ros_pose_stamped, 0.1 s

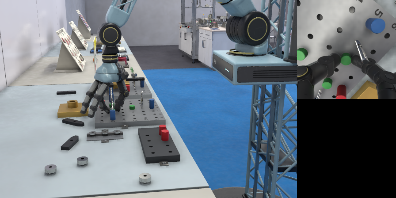R 615 139 44, 0 0 -100, 82 58 0, 18, tips 0 -23 176, 30 107 170, 0 19 178, -30 107 170. Base. Camera 522 1415 427, -4 -96 -27, -100 4 -1
pose: {position: {x: 0.6145, y: 0.1393, z: 0.0441}, orientation: {x: -0.461, y: -0.888, z: -0.001, w: 0.001}}
gripper: {position: 0.0179}
thumb: {thumb_x: 0.0000, thumb_y: -0.0225, thumb_z: 0.1758}
index: {index_x: 0.0303, index_y: 0.1071, index_z: 0.1699}
middle: {middle_x: 0.0000, middle_y: 0.0187, middle_z: 0.1781}
ring: {ring_x: -0.0303, ring_y: 0.1066, ring_z: 0.1702}
base: {forward: 0.0000, left: 0.0000, turn_left: 0.000}

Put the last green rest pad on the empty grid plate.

pose: {position: {x: 0.6145, y: 0.1393, z: 0.0432}, orientation: {x: -0.461, y: -0.888, z: -0.001, w: 0.000}}
gripper: {position: 0.0032}
thumb: {thumb_x: 0.0000, thumb_y: -0.0205, thumb_z: 0.1748}
index: {index_x: 0.0303, index_y: 0.1070, index_z: 0.1700}
middle: {middle_x: 0.0000, middle_y: 0.0157, middle_z: 0.1771}
ring: {ring_x: -0.0303, ring_y: 0.1068, ring_z: 0.1701}
base: {forward: 0.0002, left: 0.0000, turn_left: 0.000}
